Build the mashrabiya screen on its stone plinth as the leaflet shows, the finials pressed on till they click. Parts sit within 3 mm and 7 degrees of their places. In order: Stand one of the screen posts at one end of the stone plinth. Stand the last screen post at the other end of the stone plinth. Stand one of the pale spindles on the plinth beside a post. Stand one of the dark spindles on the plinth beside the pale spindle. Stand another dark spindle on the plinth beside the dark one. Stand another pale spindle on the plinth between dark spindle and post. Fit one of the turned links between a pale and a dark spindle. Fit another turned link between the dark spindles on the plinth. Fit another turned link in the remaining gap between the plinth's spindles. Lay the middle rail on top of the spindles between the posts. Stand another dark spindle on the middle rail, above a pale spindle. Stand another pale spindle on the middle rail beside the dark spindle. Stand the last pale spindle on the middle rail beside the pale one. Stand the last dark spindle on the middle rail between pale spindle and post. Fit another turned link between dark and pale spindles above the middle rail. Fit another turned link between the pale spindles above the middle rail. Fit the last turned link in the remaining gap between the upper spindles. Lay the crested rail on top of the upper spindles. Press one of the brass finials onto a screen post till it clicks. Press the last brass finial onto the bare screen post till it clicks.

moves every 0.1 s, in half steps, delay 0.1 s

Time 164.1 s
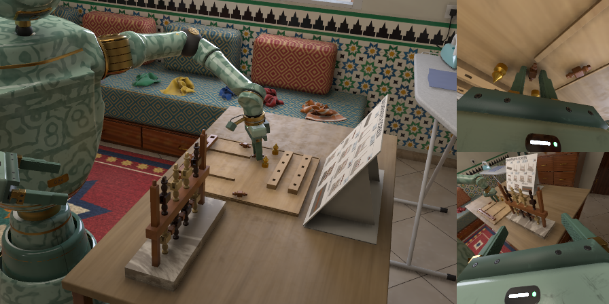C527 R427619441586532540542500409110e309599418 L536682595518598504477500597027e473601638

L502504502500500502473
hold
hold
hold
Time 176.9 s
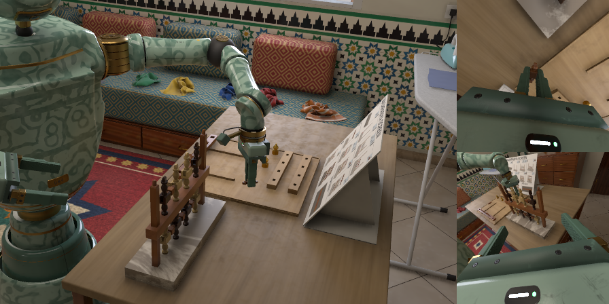C527 R427619441586532539542500409110e309599418 L524660515505600491473510596014e500595596

L479448416506446499500
L469448419506448497500
L462448424508448497500
L450450429508450497500
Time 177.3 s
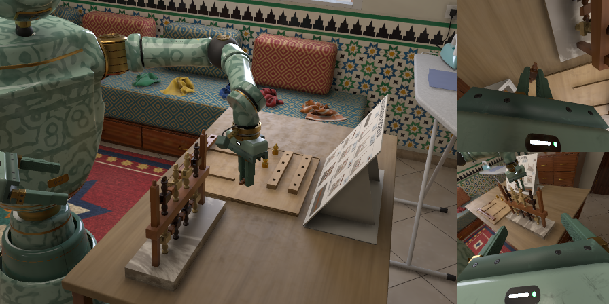C527 R427619441586532539542500409110e309599418 L519648497508600498439507579014e502590578

L441452434510454497500
L427458444510456497500
L418462453510458499500
L410472468508462499500
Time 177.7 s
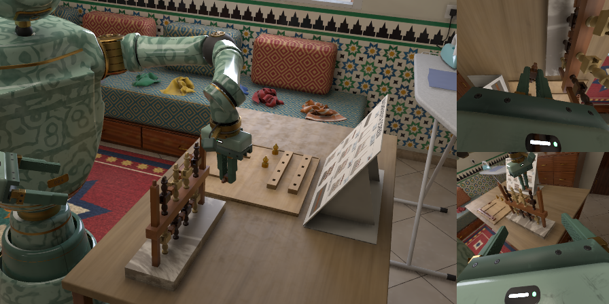C527 R427619441586532539542500409110e309599418 L506638483509599508416503555014e500583560

L406482484506466501500
L416492501504472502500
L435500513502480502500
L460506516502490502500
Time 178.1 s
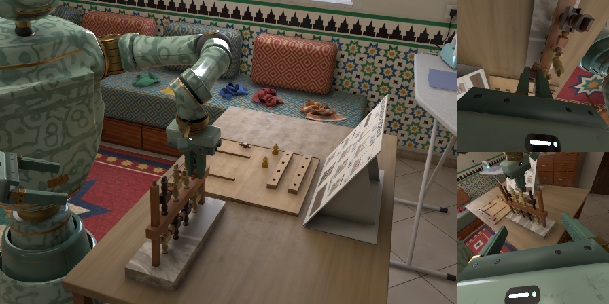C527 R427619441586532540542500409110e309599418 L488634480507599514406502534014e497580551

L483506512500496502500
hold
hold
hold
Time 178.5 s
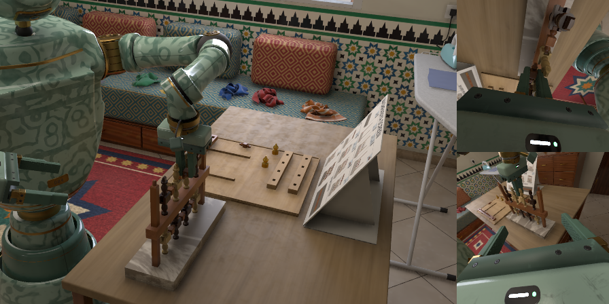C527 R427619441586532540542500409110e309599418 L484635481506599515405501531014e497581551

hold
hold
L501502506
hold
L501502506
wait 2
L491504509500500502500
L481504514
L481504514
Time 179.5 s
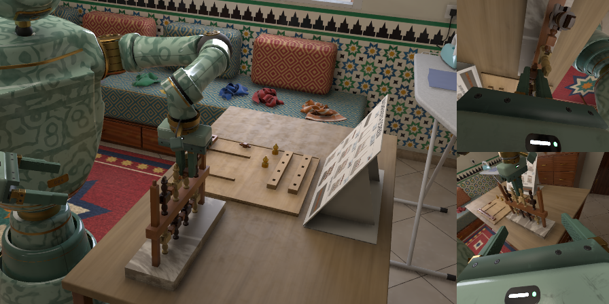C527 R427619441586532540542500409110e309599418 L484635482505599515405500531014e497581551

L489504511
L495508507
L498512504
L500510502
